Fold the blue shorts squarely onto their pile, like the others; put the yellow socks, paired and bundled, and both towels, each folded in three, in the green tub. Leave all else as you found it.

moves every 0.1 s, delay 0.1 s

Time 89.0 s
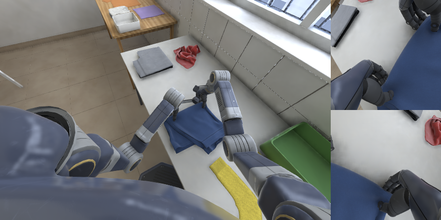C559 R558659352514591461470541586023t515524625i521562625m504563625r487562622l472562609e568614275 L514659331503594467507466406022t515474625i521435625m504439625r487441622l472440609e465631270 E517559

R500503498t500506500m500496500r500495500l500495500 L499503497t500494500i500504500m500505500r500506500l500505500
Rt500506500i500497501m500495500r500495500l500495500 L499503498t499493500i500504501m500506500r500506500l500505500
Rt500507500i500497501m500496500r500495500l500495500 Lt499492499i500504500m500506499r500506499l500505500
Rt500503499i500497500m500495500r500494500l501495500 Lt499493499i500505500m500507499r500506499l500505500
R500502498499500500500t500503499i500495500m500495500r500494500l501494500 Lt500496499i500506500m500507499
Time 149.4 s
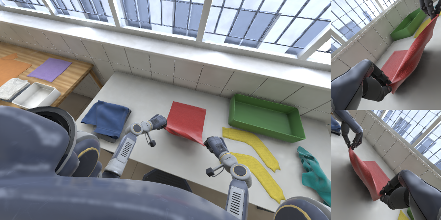C559 R560674293493595530478469592000t515540624i523550626m505542623r488547621l472549610e534620190 L500683325525595519425531441000t515462624i521449626m504451625r487453621l472451609e447627231 E517559

R493522479 L494517483
R494522480 L494516484
R494523480e494493494 L495517485
R494524481 L495516486
R494525482 L495517485500500501500
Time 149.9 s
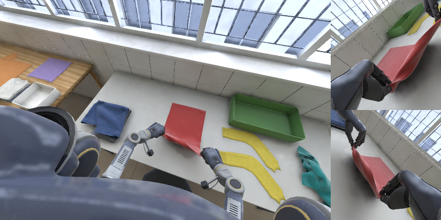C559 R556686282493595530478469592000t515540624i523550626m505542623r488547621l472549610e532615185 L497692317525595519425531441000t515462624i521449626m504451625r487453621l472451609e444624225 E517559

R494525482 L495517486
R494526482 L496516487
R495525484 L495516488
R496520488 L496513491
R497514491 L498509494
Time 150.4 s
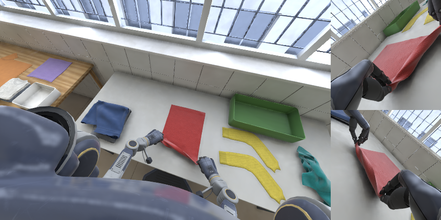C559 R553700274493595530479469593000t515540624i523550626m505542623r488547621l472549610e530614185 L494701309524595519425531441000t515462624i521449626m504451625r487453621l472451609e444623223 E517559

L499504497
R500502499
R501500500
hold
Rt504531484i496480490m500497498 Lt504469485i498521490
Rt502519492i498491496m499505501r499507502l498506501 L500500500t503481492i499510496m500500499r499492501l498493501
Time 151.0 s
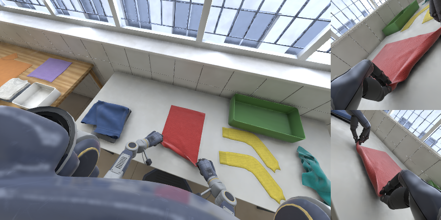C559 R552703272493595530478469593000t515540624i523550626m505542623r488547621l472549610e529615186 L494703308524595519425531441000t515462624i521449626m504451625r487453621l472451609e444623222 E517559

Rt501496499i499511501m499521504r499517502l498518502 Lt501503499i500490500m500489500r499479502l498483502
Rt500479501i500522500m499535505r500527501l500526500 Lt500520500i500478500m500477501r499473501l500472500
Rt500474501i499523498m499526503r500520499 L500500500t500524501i500475499m500474501r500482500
Rt500478500i498520497m499514498r501510499 Lt500520501i500481499m500483500r501492498
Rt500491499i498510498m499507498r500506499l501507499 Lt500508500i500492499r501494499l501495499
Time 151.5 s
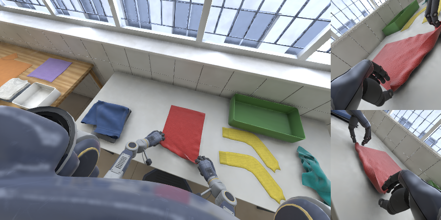C559 R552703272493595530478469593032t515525625i522571626m505572627r487572623l471573610e529615186 L494703308524595519425531441032t515477624i521429626m504429626r486428623l471425610e444623222 E517559

Ri499502500m500504499 Lt500501500i500499500
Ri500498501
Ri500496501
Rm500501501
hold
